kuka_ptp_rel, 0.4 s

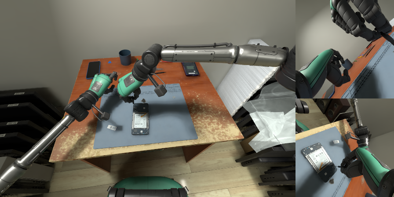R joints 98 24 -102 96 100 -49 -47, 457 66 844, 24 -6 -97, -33 93 -14, 1, tips 13 35 124, 21 50 123, 4 52 123, -9 33 67, -19 34 62. L joints 9 39 -22 106 -18 -4 46, 574 161 824, 74 -24 -63, -53 37 -76, 11, tips 17 -29 106, 18 -65 108, 7 -44 74, -10 -40 66, -21 -39 60. Torso joints 216. Base. Head 0 44. Camera 149 0 1257, 60 0 -80, 0 -100 0

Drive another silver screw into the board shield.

R: PTP_REL {A1 -2.69, A2 -1.59, A3 3.62, A4 -5.37, A5 7.92, A6 -7.87, A7 -21.01}
R: GRIP(0.0)
L: PTP_REL {A1 0.01, A2 -0.02, A3 0.00, A4 -0.07, A5 0.00, A6 0.05, A7 0.00}
L: GRIP(11.1)
